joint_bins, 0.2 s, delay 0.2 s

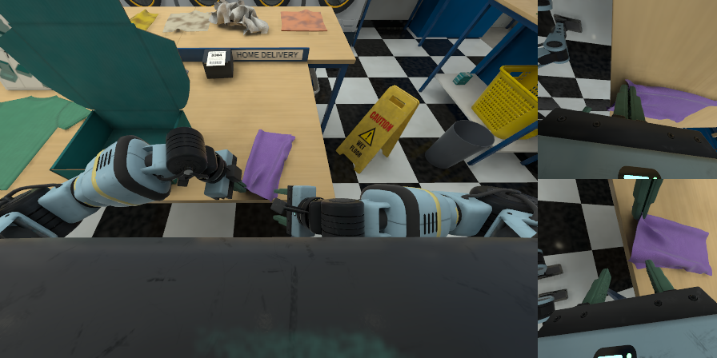R joints 77 38 -87 139 -157 73 4, 359 -28 25, 45 47 -76, 87 -3 49, 62. L joints 75 38 -64 123 -119 82 -20, 412 78 26, 12 -36 -92, 99 -5 14, 2. Torso joints 416. Base. Head 0 60. Camera 176 0 485, 50 0 -87, 0 -100 0

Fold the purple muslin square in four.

128 128 128 128 128 128 128 143 119 135 125 143 105 120 134 0 128 128 128 128 128 128
